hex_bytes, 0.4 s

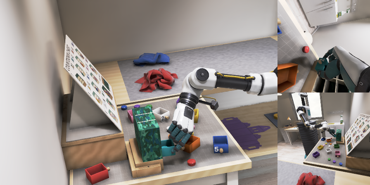R 34 699 1149, -62 78 -7, 12 0 -99, 28, tips 15 17 124, 16 75 125, 6 45 63, -10 43 56, -22 42 51. Base. Camera 772, -5 40 92, 99 11 0

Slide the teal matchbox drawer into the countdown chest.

7CD7FD8267DA83F7F6DC8800800800800800800800800800800800800800800800800800800
